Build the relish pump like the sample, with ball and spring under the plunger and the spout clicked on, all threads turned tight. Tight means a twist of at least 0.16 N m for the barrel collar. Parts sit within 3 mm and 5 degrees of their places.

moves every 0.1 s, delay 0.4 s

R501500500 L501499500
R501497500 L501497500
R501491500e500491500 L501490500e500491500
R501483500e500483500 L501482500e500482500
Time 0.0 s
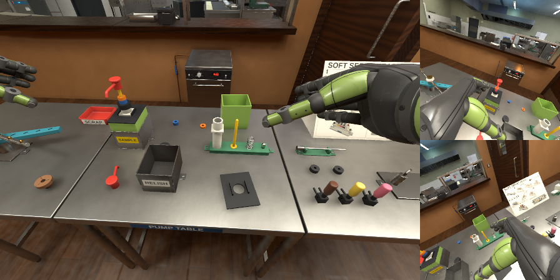C543 R531536306437559550566507575096t515488623i521606624m504606625r487607622l472604602e617526268 L421534323561563548557508418096t515512623i521394624m504394625r487393622l472396602e373547224 E511543

R502476500e500478500 L502476500e500478501
R502473500e499477499 L502473500e499477504
R501477500e500479500 L501477501e500479502
R501481500e500481500 L501481500e500481500
R501482500e500481500 L501481500e500481499
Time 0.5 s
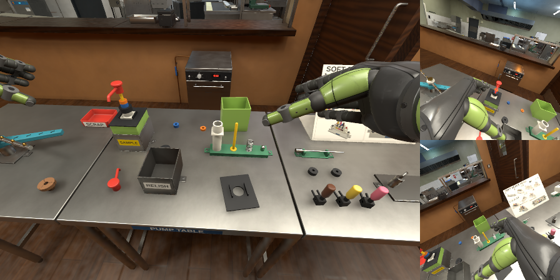C543 R531536306437559550566507575096t515488623i521606624m504606625r487607622l472604602e617527268 L421534323561563548557507418096t515512623i521394624m504394625r487393622l472396602e373548224 E511543

R501481500e500481500 L501479500e500480500
R501482500e500482500 L501481500e500481499
R502487500e501485501 L502487499e501484496
Re501492501 Le501491496
hold
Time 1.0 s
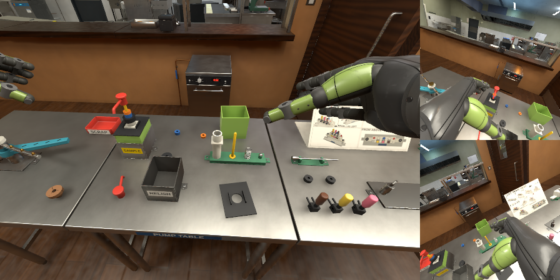C543 R531534306437559550566507575096t515488623i521606624m504606625r487607622l472604602e617526267 L421533323561563548557507418096t515512623i521394624m504394625r487393622l472396602e373548225 E511543

hold
hold
hold
L501498500 B501502500
B504509500
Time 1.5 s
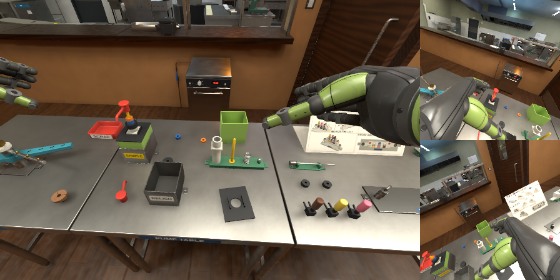C543 R531537306437559550566507575096t515488623i521606624m504606625r487607622l472604602e617526267 L421535323561563548557507418096t515512623i521394624m504394625r487393622l472396602e373547223 E511543

B509522500
B515535500
B519544500
B521548500
B521548500
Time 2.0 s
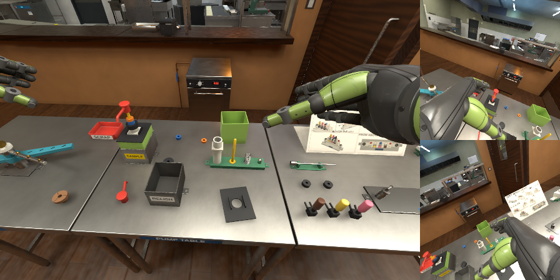C542 R531536307437559550566507575096t515488623i521606624m504606625r487607622l472604602e616527268 L421534323561563549557508418096t515512623i521394624m504394625r487393622l472396602e372547224 E511543

B518543500
B514533500
B509520500
B503508500
hold
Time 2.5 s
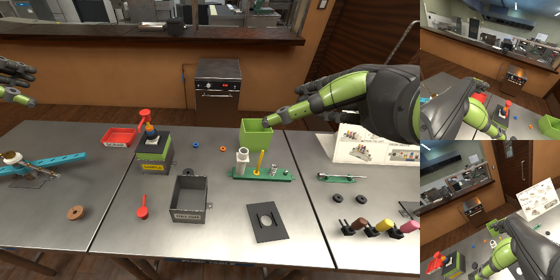C543 R531536306437560550566507575096t515488623i521606624m504606625r487607622l472604602e621526265 L422535323561563548557507418096t515512623i521394624m504394625r487393622l472396602e376547221 E511543

hold
hold
hold
hold
hold
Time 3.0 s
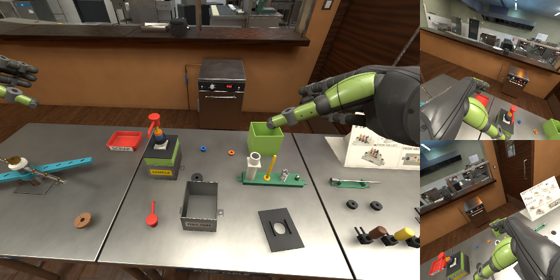C543 R532536306437559550566507575096t515488623i521606624m504606625r487607622l472604602e618527266 L423534323561563548557508418096t515512623i521394624m504394625r487393622l472396602e373547224 E511543

hold
hold
hold
hold
R499500500499500501500
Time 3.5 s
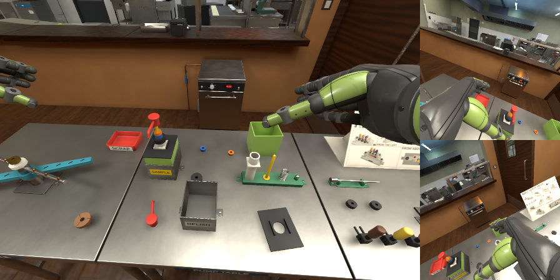C543 R531536307437559550566507575096t515488623i521606624m504606625r487607622l472604602e618526267 L421535323561563548557507418096t515512623i521394624m504394625r487393622l472396602e373547223 E511543

R497502500497499502500 L500499500
R494506499495498503500
R491508497492497505500e500502503
R488510496488496508500e499502502
R485512494486496510500e499504504
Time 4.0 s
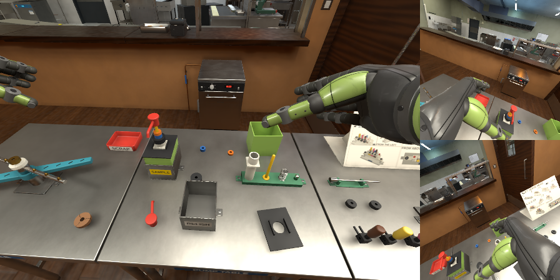C543 R530537306436559549566508575096t515488623i521606624m504606625r487607622l472604602e617526268 L421534323561563548557507418096t515512623i521394624m504394625r487393622l472396602e373547224 E511543

R482513492483495512500e499506506
R479513491480495514500e498507507
R477511489477496517500e498508507
R475509486474496519500e498511508
R473504485471497521500e497511509
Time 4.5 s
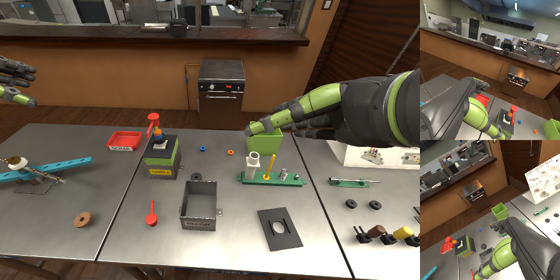C543 R523542304426558533558532575096t515488623i521606624m504606625r487607622l472604602e616528270 L421534323561563548557507418096t515512623i521394624m504394625r487393622l472396602e373547224 E511543

R472499485468498523500e496511509
R472492486465500525500e496512509
R473485490462502526500e496514510
R474478495458504528500e495517511
R477472503456506529500e495517510
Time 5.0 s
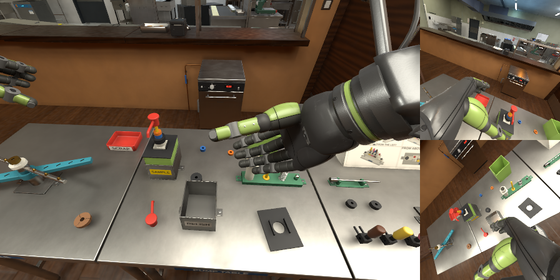C543 R508546296407537503534580549096t515488623i521606624m504606625r487607622l472604602e615533274 L421534323561563548557507418096t515512623i521394624m504394625r487393622l472396602e373547224 E511543

R481468514453508529500e495518510
R486466526450510529500e494519510
R492468539448512528500e493520510
R498473552446514527500e492521510
R504482565444516527500e492522509
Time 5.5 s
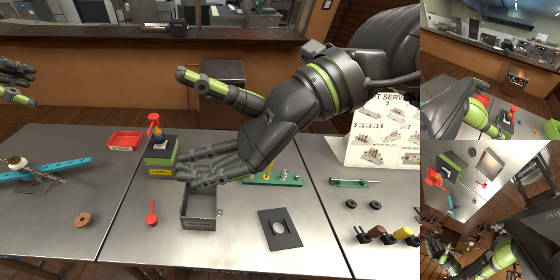C543 R493533293401486502486596475096t515488623i521606624m504606625r487607622l472604602e612540279 L421534323561563548557507418096t515512623i521394624m504394625r487393622l472396602e373547224 E511543

R510496574442517526500e492523508
R516513581440518525500e493524507
R522526584440520525500
R528529581447523523500
R534516570459526519500
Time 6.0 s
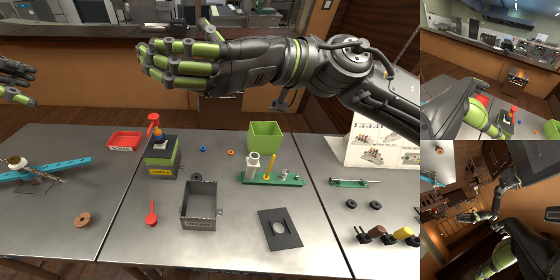C543 R491519323423470555439514422096t515488623i521606624m504606625r487607622l472604602e608550285 L421534323561563548557507418096t515512623i521394624m504394625r487393622l472396602e373547224 E511543

R539503557469527514500e493501505
R542499546474527512500e492498506
R542504538475526511500e493498505
R542508532475525511500e493496505
R541512524475523510500e493495505
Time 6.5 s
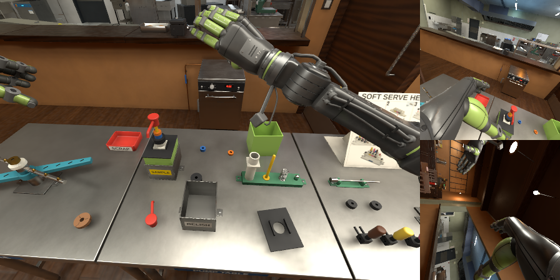C543 R506532367459518589429432482096t515488623i521606624m504606625r487607622l472604602e604560288 L422534323561563548557507418096t515512623i521394624m504394625r487393622l472396602e373547223 E511543

R538516516476521509500e493495505
R534517508476519508500e494496504
R530519501476517507500e494496504
R526520496476515507500e494496504
R523519491477514506500e494495504
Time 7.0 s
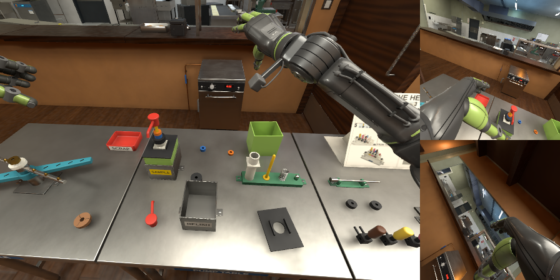C543 R528539385492557581450427546096t515488623i521606624m504606625r487607622l472604602e600558290 L422534323561563548557507418096t515512623i521394624m504394625r487393622l472396602e373547223 E511543

R520518488478513505500e493498504
R516517486480511504500
R513515484481509504500
R511512482482508503500
R509510482484507503500
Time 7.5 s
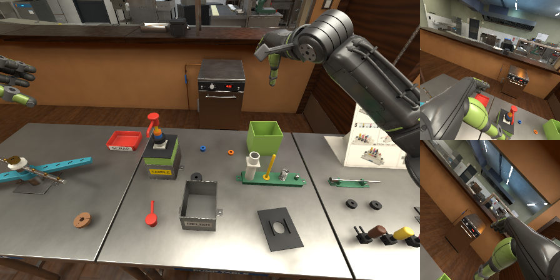C543 R543551384502587549478453585096t515488623i521606624m504606625r487607622l472604602e598556292 L421534323561563548557507418096t515512623i521394624m504394625r487393622l472396602e373547223 E511543

R507508484486505502500e495501503
R506506485488504502500
R505505487490503501500
R504504489492503501500
R503502491494502501500
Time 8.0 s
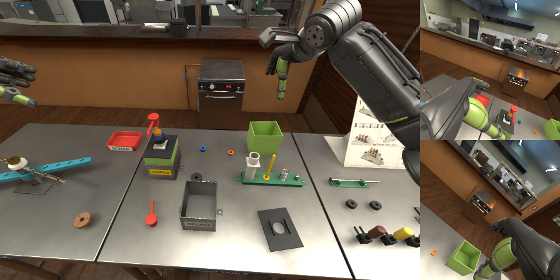C543 R549560374501599517494483598096t515488623i521606624m504606625r487607622l472604602e596554293 L421534323561563548557507418096t515512623i521394624m504394625r487393622l472396602e373547223 E511543

R502500494496501500500
R501499496
R501499498
hold
hold
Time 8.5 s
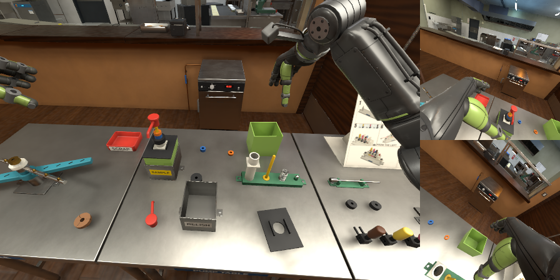C543 R551563368500600501499499600096t515488623i521606624m504606625r487607622l472604602e594554294 L421535323561563548557507418096t515512623i521394624m504394625r487393622l472396602e373547223 E511543

hold
hold
hold
R502498497
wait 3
Rt500499500i500502500
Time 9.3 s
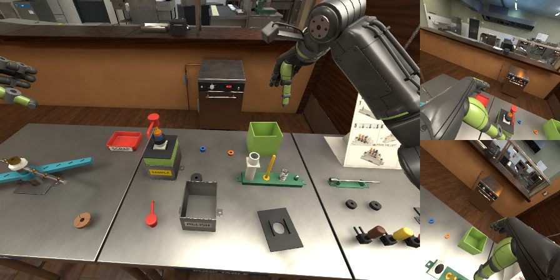C543 R551562368500600500500500600096t515488623i521606624m504606625r487607622l472604602e594554294 L421535323561563548557507418096t515512623i521394624m504394625r487393622l472396602e373547223 E511543

Rt500493497i500508496m500504498r500502499
Rt500485492i500517490m500513492r500509495l500505497
Rt499480487i500523485m500519488r500513492l499512491
Rt499483486i500518485m500518486r500520486l499515488
Rt500490491i500510490m500512490r500514489l498515486
Rt501495494i500504493r500509492
Rt501499498i500502497r500504496l498506493
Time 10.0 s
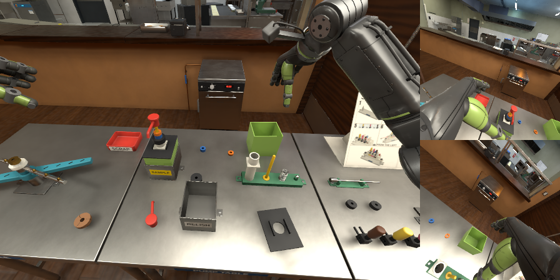C543 R551562367500600500500500600096t515481620i521611622m504611623r487610620l472605602e594554294 L421535323561563548557507418096t515512623i521394624m504394625r487393622l472396602e373547223 E511543

hold
R501501500t500508508i500488510m500488510r500488510l502489511 L501500500
R502505502t500512510r500488510l502489511 L502503503500502500500
R504512506i500487509m500487509r500488509l502489510 L504503507500504500500
R506520511t500508505i500494504m500494504r500494504 L505498510499505499500
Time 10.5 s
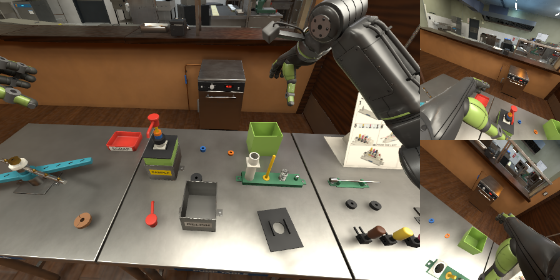C543 R551562367500600500500500600096t515464606i521630607m504630608r487630605l470623586e594554294 L421535323561563548557507418096t515512623i521394624m504394625r487393622l472396602e373547223 E511543

R508529517t500505503i500495503m500495503r500495503l500498501 L505504509499507499500
R510536523499500500500t500504502i500496502m500496503r500495503 L503520506499508500500
R511540527t500504503i500496503m500496503 L502536504499511500500
R511541528i500501500m500499500 L502548503498514499500
R512543527t500510503i500491504m500494502 L502555503498515499500
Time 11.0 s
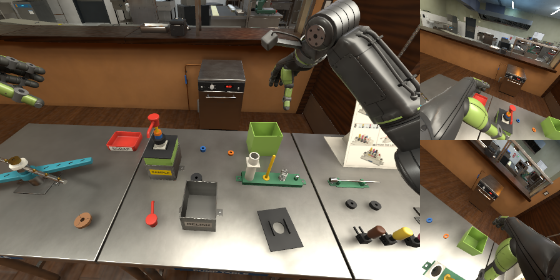C543 R552568371500600500500500600096t515476616i521616618m504616619r487617616l472609599e594557294 L423536326564563545553506416096t515512623i521394624m504394625r487393622l472396602e372547227 E511543

R511544524500499500500t500496498i500498501m500499501 L501557504498515500500e499512503
R509542518t500505501i500498501m500499500 L502554504498513500500e498511508
R505536511t500497499i500503498m500502499l499504497 L503546504499510500500e497509508
R503527505i500502499 L502535502499507500500
R502516501m500501500 L502521500
